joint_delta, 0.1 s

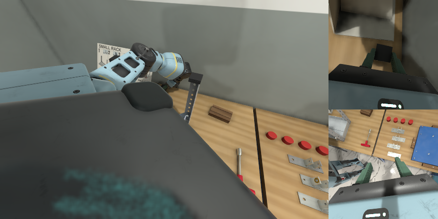R joints 129 79 -89 106 120 -80 149, 440 -353 384, 27 52 -81, 88 -47 0, 64. L joints 98 49 -119 52 75 -81 -51, 475 636 44, -29 55 -78, 88 48 0, 43. Torso joints 479. Base. Head 57 49. Camera 105 66 577, 36 55 -75, 84 -54 0

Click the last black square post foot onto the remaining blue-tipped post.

L544535501633444528477490 B500500500
